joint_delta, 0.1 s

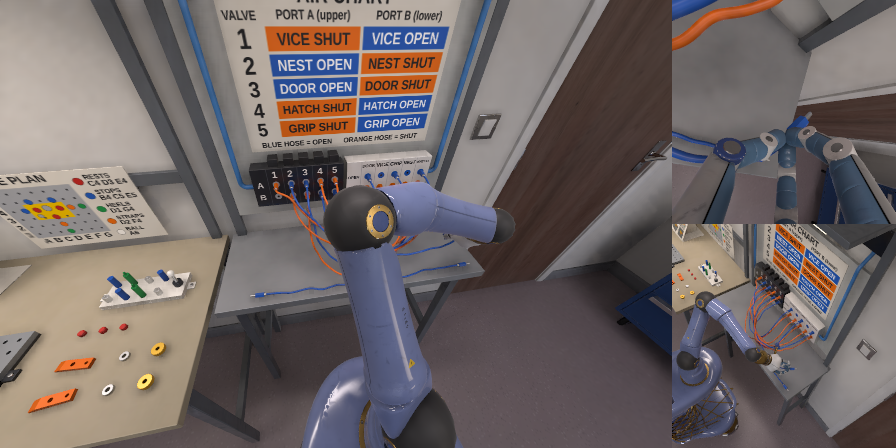R joints 150 -35 86 123 89 48 -22, 457 -325 138, 61 -35 -71, -13 -93 35, 2, tips 0 -7 146, 8 5 147, -7 8 148. Torso joints 425. Base. Head -10 41. Camera 23 136 618, 74 -13 -66, -18 -98 0

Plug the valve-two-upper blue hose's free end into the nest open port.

R458528430444417564541498t500512493i498499499m516487488 B500500500
